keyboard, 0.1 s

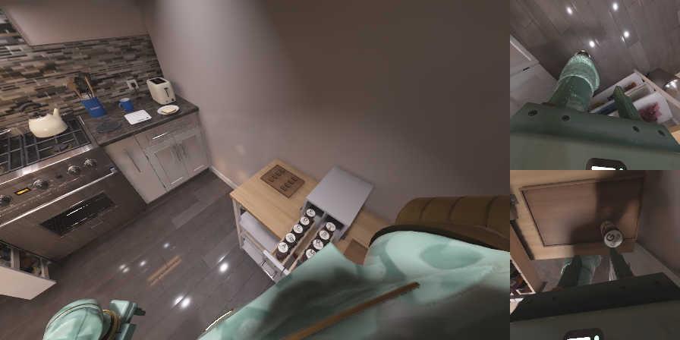R 499 628 110, -1 100 -2, 81 0 -58, 51. L -336 643 17, 0 100 1, 6 -1 100, 71. Base. Head -31 45. Camera 1660, 0 70 71, 100 0 0

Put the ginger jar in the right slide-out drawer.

R> d10 f4 s4
